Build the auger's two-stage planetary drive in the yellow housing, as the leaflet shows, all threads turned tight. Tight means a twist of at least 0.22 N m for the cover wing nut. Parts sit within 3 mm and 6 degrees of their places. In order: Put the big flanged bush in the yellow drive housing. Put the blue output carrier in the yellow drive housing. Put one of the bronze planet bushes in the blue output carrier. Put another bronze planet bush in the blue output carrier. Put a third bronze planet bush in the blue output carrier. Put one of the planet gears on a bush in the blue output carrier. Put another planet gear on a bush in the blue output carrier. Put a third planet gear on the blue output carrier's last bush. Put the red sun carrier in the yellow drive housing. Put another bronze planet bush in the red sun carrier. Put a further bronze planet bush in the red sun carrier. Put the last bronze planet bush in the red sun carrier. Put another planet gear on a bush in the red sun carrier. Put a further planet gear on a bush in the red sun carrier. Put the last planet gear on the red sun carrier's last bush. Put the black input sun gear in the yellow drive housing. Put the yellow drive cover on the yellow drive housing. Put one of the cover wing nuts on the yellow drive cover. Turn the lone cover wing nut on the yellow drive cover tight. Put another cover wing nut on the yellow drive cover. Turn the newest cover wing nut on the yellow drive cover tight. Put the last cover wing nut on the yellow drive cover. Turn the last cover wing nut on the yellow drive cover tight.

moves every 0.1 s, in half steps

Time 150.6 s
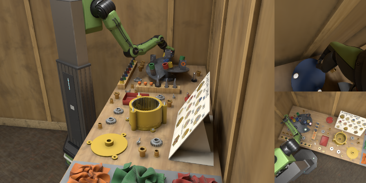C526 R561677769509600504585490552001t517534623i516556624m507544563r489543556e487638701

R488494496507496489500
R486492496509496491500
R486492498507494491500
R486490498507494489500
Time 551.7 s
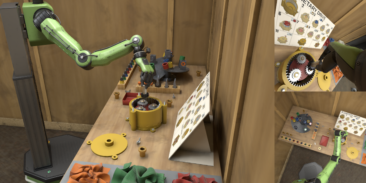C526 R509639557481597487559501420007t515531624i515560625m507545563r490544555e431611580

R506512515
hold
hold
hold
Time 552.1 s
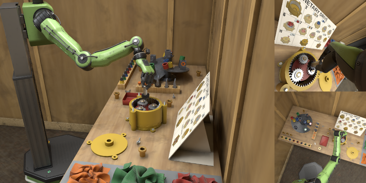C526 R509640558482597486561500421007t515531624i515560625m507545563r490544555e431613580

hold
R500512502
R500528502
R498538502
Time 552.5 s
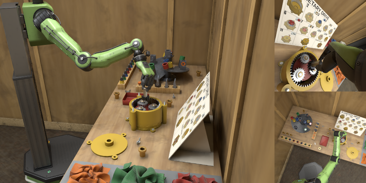C526 R509645558482598487561500421007t515531624i515560625m507545563r490544555e430614581

R498538502500498500500
R500534500
R500526500
R500512502
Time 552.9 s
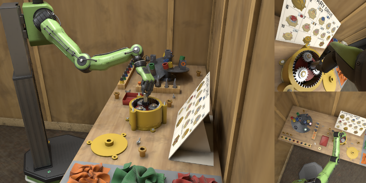C526 R509652558482598487562500421007t515531624i515560625m507545563r490544555e429616581

hold
hold
hold
hold
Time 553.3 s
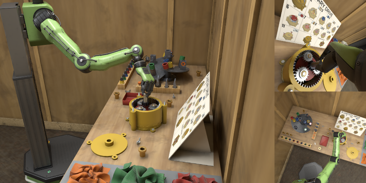C526 R509652558483598487562500421007t515531624i515560625m507545563r490544555e428616581

R500502500
R500506498500500498500
R500508498
R500506500
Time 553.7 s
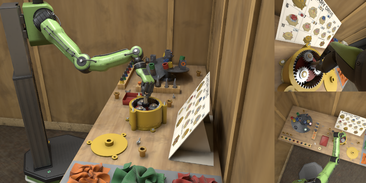C526 R509653558483598487562500421007t515531624i515560625m507545563r490544555e428617581

R500504502
R500504502
hold
hold
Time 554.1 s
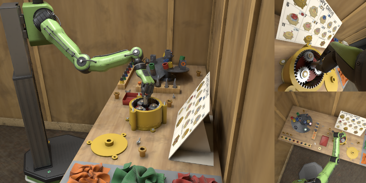C526 R509654558483598487562500421007t515531624i515560625m507545563r490544555e428617581

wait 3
R500500502
R500504502
R500506502
R500506500
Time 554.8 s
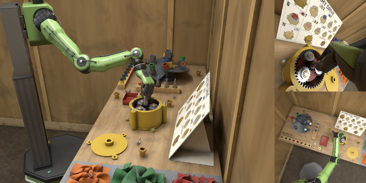C526 R509655558483598487562500422007t515531624i515560625m507545563r490544555e428618582

R500506500500498500500
R498508500
R498506500
hold
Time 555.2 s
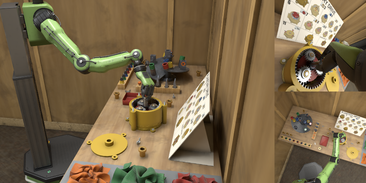C526 R509657558483598487563500422007t515531624i515560625m507545563r490544555e427618582

hold
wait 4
Rt500508498i501492498
Rt499500500i500499500
Rt500498500i500501500
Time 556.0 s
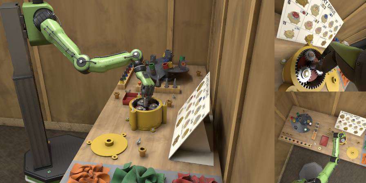C526 R509657558484598487563500422008t515530624i515561626m507545563r490544555e427618582

R500500500t500497500i500502500
Rt500497500i500504500
hold
Rt500499500m500500502r500499502
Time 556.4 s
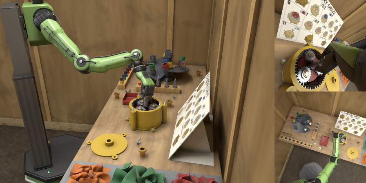C526 R509657558484598487563500422013t515527625i515565626m507545563r490544555e427618582

Ri499502500m500501504r500499505
Ri500501500m499500505r500499505
Rm499499504r500499505
R500488500500502500500m500497505r500499505
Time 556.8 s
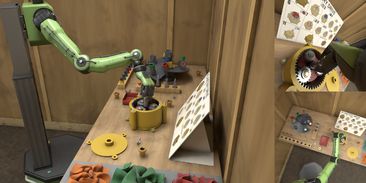C526 R509657558484598487563500422014t515527624i515567626m506545568r490542561e427618582

R498470500500504500500m500498505r500499504
R493458489500512500500r500499503
R485460472502524500500m500500502
R479468457504534501500m500501502
